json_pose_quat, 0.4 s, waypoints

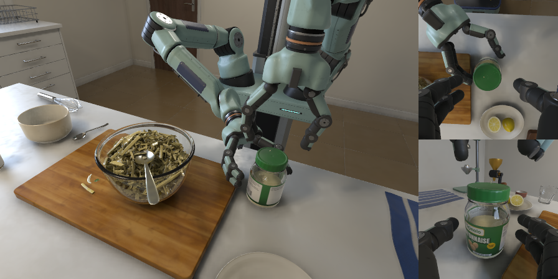R 727 124 61, 74 64 -21, 65 -76 -1, 107, tips 0 -66 177, 15 63 179, -15 63 178. L 742 145 185, 0 -2 -100, -10 99 -2, 92, tips 0 58 177, 15 -56 178, -15 -57 178. Camera 1202 176 459, -77 -32 -56, -41 91 5
{"right": {"position": [0.727, 0.124, 0.061], "rotation": [0.221, -0.729, -0.268, -0.589], "gripper": 0.107, "thumb": [0.000, -0.066, 0.177], "index": [0.015, 0.063, 0.179], "middle": [-0.015, 0.063, 0.178]}, "left": {"position": [0.742, 0.145, 0.185], "rotation": [0.002, -0.052, 0.999, -0.008], "gripper": 0.092, "thumb": [0.000, 0.058, 0.177], "index": [0.015, -0.056, 0.178], "middle": [-0.015, -0.057, 0.178]}}

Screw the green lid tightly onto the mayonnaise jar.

{"right": {"position": [0.686, 0.095, 0.081], "rotation": [0.227, -0.723, -0.284, -0.588], "gripper": 0.108, "thumb": [0.000, -0.067, 0.177], "index": [0.015, 0.064, 0.178], "middle": [-0.015, 0.064, 0.178]}, "left": {"position": [0.743, 0.148, 0.237], "rotation": [0.001, -0.052, 0.999, -0.007], "gripper": 0.091, "thumb": [0.000, 0.057, 0.176], "index": [0.015, -0.055, 0.178], "middle": [-0.015, -0.055, 0.178]}}
